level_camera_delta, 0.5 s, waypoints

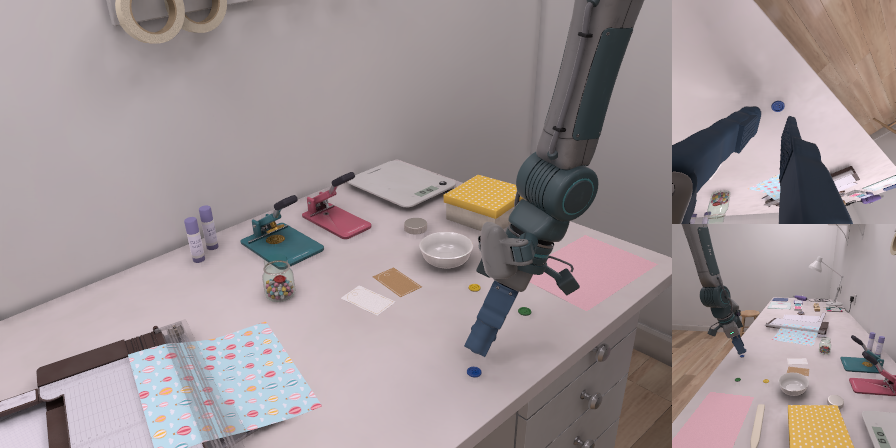R 157 574 684, -39 91 -12, -38 -28 -88, 30. Camera 630, -4 47 88, 100 8 0

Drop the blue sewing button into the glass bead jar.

R494517500498508497500
